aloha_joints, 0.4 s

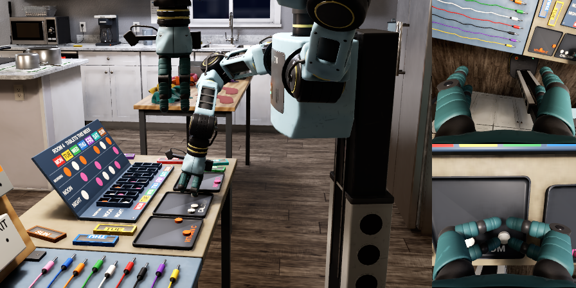R joints 75 53 -115 128 -135 69 8, 350 -177 16, 20 -4 -98, -18 -98 0, 5, tips 19 -11 108, 19 10 107, -19 13 108, -19 -13 109. L joints 3 125 20 116 -49 93 -58, 358 312 400, 0 0 -100, 0 -100 0, 112, tips 19 66 131, 19 -66 131, -19 -66 131, -19 66 131. Torso joints 733. Base. Camera 318 1277 572, -3 -96 -26, -100 4 -1
[0.048, 2.178, 0.354, 2.018, -0.853, 1.621, -1.006, 1.00, 0.019, 0.066, 0.131, 0.019, -0.066, 0.131, -0.019, -0.066, 0.131, -0.019, 0.066, 0.131, 1.304, 0.925, -2.005, 2.226, -2.350, 1.208, 0.136, 0.05, 0.019, -0.011, 0.108, 0.019, 0.010, 0.107, -0.019, 0.013, 0.108, -0.019, -0.013, 0.109, 0.733, 0.000, 0.000, 0.000]

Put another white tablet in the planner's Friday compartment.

[0.047, 2.179, 0.355, 2.018, -0.853, 1.621, -1.006, 1.00, 0.019, 0.066, 0.131, 0.019, -0.066, 0.131, -0.019, -0.066, 0.131, -0.019, 0.066, 0.131, 1.450, 1.072, -2.001, 2.162, -2.165, 1.138, -0.122, 0.04, 0.019, -0.011, 0.108, 0.019, 0.011, 0.107, -0.019, 0.011, 0.107, -0.019, -0.011, 0.107, 0.733, 0.000, 0.000, 0.000]
